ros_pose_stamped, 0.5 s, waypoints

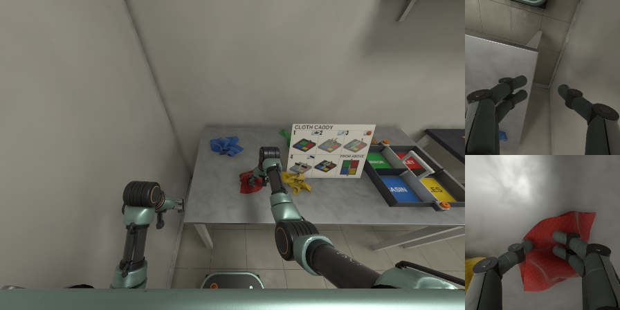R 556 -134 838, 0 7 -100, 0 100 7, 29, tips 0 -23 145, 12 22 147, -12 23 146. L 383 249 929, 21 0 -98, -17 98 -3, 44, tips 0 31 145, 12 -30 147, -12 -30 146. Base. Head 0 49. Camera 131 1 1552, 66 0 -75, 0 -100 0
right_pose: {position: {x: 0.5555, y: -0.1342, z: 0.8377}, orientation: {x: 0.002, y: 0.999, z: 0.036, w: 0.001}}
right_gripper: {position: 0.0287}
right_thumb: {thumb_x: 0.0000, thumb_y: -0.0233, thumb_z: 0.1454}
right_index: {index_x: 0.0115, index_y: 0.0223, index_z: 0.1467}
right_middle: {middle_x: -0.0115, middle_y: 0.0225, middle_z: 0.1465}
left_pose: {position: {x: 0.3834, y: 0.2494, z: 0.9285}, orientation: {x: -0.087, y: 0.991, z: -0.008, w: 0.105}}
left_gripper: {position: 0.0440}
left_thumb: {thumb_x: 0.0000, thumb_y: 0.0312, thumb_z: 0.1454}
left_index: {index_x: 0.0115, index_y: -0.0300, index_z: 0.1465}
left_middle: {middle_x: -0.0115, middle_y: -0.0298, middle_z: 0.1465}
base: {forward: 0.0000, left: 0.0000, turn_left: 0.000}
head: {pan: 0.000, tilt: 0.849}

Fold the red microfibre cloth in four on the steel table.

right_pose: {position: {x: 0.5552, y: -0.1344, z: 0.8164}, orientation: {x: 0.002, y: 0.999, z: 0.040, w: 0.001}}
right_index: {index_x: 0.0115, index_y: 0.0216, index_z: 0.1467}
right_middle: {middle_x: -0.0115, middle_y: 0.0230, middle_z: 0.1464}
left_pose: {position: {x: 0.3835, y: 0.2497, z: 0.9284}, orientation: {x: -0.087, y: 0.991, z: -0.008, w: 0.105}}
left_thumb: {thumb_x: 0.0000, thumb_y: 0.0315, thumb_z: 0.1453}
left_index: {index_x: 0.0115, index_y: -0.0301, index_z: 0.1465}
left_middle: {middle_x: -0.0115, middle_y: -0.0300, middle_z: 0.1464}
base: {forward: 0.0000, left: 0.0001, turn_left: 0.000}
